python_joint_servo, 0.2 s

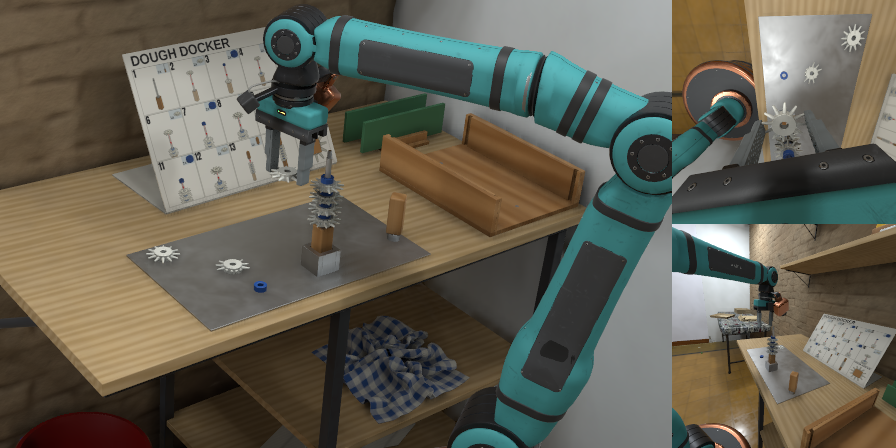R joints -31 -18 109 0 89 108, 409 208 1036, 0 1 -100, 98 21 0, 55. Camera -871 1191 1820, 67 -57 -48, -61 -79 8
arm.servo_j([-0.534, -0.321, 1.897, 0.006, 1.562, 1.891])
arm.gripper.move(0.055)

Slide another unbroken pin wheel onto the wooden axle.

arm.servo_j([-0.420, -0.346, 1.858, 0.001, 1.634, 1.742])
arm.gripper.move(0.046)
